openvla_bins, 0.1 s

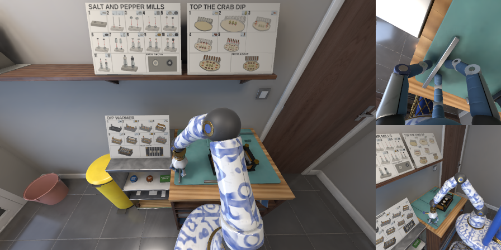R -47 284 778, -1 75 66, 100 1 1, 29, tips 0 -22 146, 20 12 146, -20 11 146. Base. Camera 755, 0 -76 -65

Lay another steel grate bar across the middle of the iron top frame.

128 128 128 128 128 128 45 128 130 128 126 127 128 130 127 128 128 128 128
